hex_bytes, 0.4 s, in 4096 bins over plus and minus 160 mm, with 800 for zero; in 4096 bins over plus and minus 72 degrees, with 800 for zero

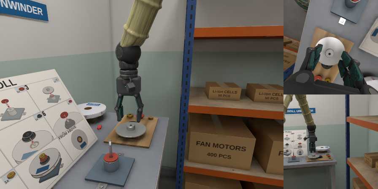R -46 255 590, 0 100 -1, -99 0 13, 59. Base. Camera 347, 0 28 96, 100 0 0

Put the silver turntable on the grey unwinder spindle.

7847EC8267FD7FE814788800800800
